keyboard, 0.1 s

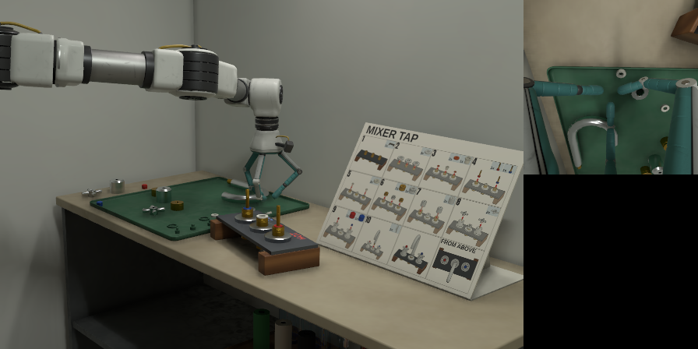R 15 553 1933, 0 100 0, -98 0 -20, 27, tips 0 -21 167, 17 10 168, -18 10 168. Base. Camera 571, 0 24 97, 100 -1 0

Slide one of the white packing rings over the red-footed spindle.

> d1 r8 s2 k1 z13 thumb 0 -6 0 index 5 2 0 middle -5 2 0
